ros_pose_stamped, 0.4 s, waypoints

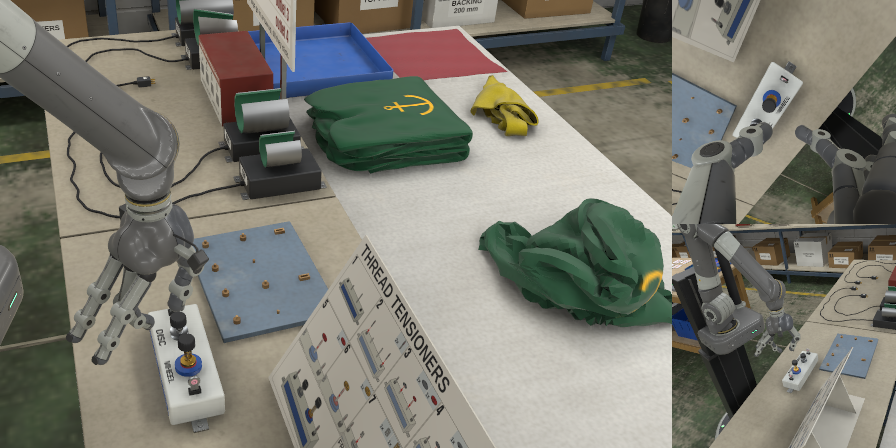R 377 102 1051, 1 0 -100, -66 -75 -1, 30, tips 0 -28 176, 30 123 158, 0 26 178, -30 123 159. Base. Camera 604 -798 1872, 2 81 -59, 100 1 5
pose: {position: {x: 0.3766, y: 0.1025, z: 1.0514}, orientation: {x: -0.936, y: 0.352, z: -0.004, w: 0.003}}
gripper: {position: 0.0302}
thumb: {thumb_x: 0.0000, thumb_y: -0.0279, thumb_z: 0.1761}
index: {index_x: 0.0303, index_y: 0.1233, index_z: 0.1577}
middle: {middle_x: 0.0000, middle_y: 0.0256, middle_z: 0.1779}
ring: {ring_x: -0.0303, ring_y: 0.1226, ring_z: 0.1589}
base: {forward: 0.0000, left: 0.0000, turn_left: 0.000}

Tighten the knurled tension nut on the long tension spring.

pose: {position: {x: 0.3428, y: 0.0914, z: 1.0896}, orientation: {x: -0.936, y: 0.352, z: -0.001, w: 0.001}}
gripper: {position: 0.0300}
thumb: {thumb_x: 0.0000, thumb_y: -0.0279, thumb_z: 0.1762}
index: {index_x: 0.0303, index_y: 0.1242, index_z: 0.1565}
middle: {middle_x: 0.0000, middle_y: 0.0259, middle_z: 0.1780}
ring: {ring_x: -0.0303, ring_y: 0.1246, ring_z: 0.1569}
base: {forward: 0.0001, left: 0.0000, turn_left: 0.000}
